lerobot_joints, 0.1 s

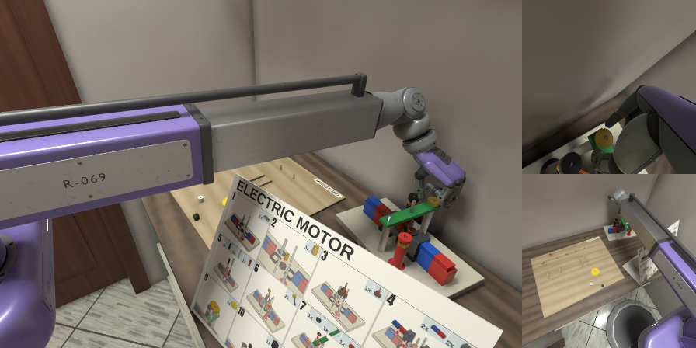R joints 4 86 299 -35 -70 71, 883 -153 134, 0 0 -100, 38 -92 0, 17, tips 15 22 122, 16 72 123, 6 35 83, -8 30 74, -18 31 65. Torso joints 696. Base. Camera 282 -422 584, 41 72 -57, 86 -51 -3
{"j1.pos": 4.2, "j2.pos": 85.6, "j3.pos": 298.7, "j4.pos": -34.6, "j5.pos": -70.4, "j6.pos": 70.7, "grip.pos": 18, "thumb_x.pos": 15.0, "thumb_y.pos": 22.0, "thumb_z.pos": 122.0, "index_x.pos": 15.7, "index_y.pos": 72.4, "index_z.pos": 123.3, "middle_x.pos": 6.1, "middle_y.pos": 35.5, "middle_z.pos": 83.1, "ring_x.pos": -8.4, "ring_y.pos": 30.2, "ring_z.pos": 74.2, "little_x.pos": -17.5, "little_y.pos": 30.7, "little_z.pos": 64.8, "t1.pos": 695.8, "forward.pos": 0.0, "left.pos": 0.0, "turn_left.pos": 0.0}

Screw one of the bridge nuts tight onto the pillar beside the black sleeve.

{"j1.pos": 5.3, "j2.pos": 85.5, "j3.pos": 281.5, "j4.pos": -31.2, "j5.pos": -63.5, "j6.pos": 59.3, "grip.pos": 18, "thumb_x.pos": 15.2, "thumb_y.pos": 22.2, "thumb_z.pos": 122.1, "index_x.pos": 15.3, "index_y.pos": 72.3, "index_z.pos": 123.5, "middle_x.pos": 6.1, "middle_y.pos": 36.5, "middle_z.pos": 85.1, "ring_x.pos": -8.3, "ring_y.pos": 30.9, "ring_z.pos": 77.1, "little_x.pos": -17.7, "little_y.pos": 30.8, "little_z.pos": 68.7, "t1.pos": 695.8, "forward.pos": 0.0, "left.pos": 0.0, "turn_left.pos": 0.0}
